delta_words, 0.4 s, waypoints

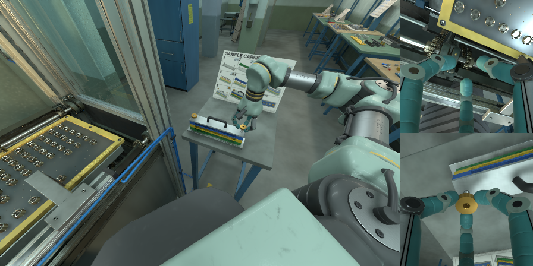R 194 414 423, 0 100 0, -33 0 94, 25, tips 0 -20 146, 18 10 145, -18 10 146. L -566 306 -2, 0 100 0, -47 0 88, 32, tips 0 24 147, 21 -12 147, -20 -12 147. Base. Head -27 47. Camera 532, 0 73 68, 100 0 0

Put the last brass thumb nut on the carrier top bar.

R down 11 close 15t500506497i490494495m508497497 L right 0 close 1i500500500m501501499 B500500500
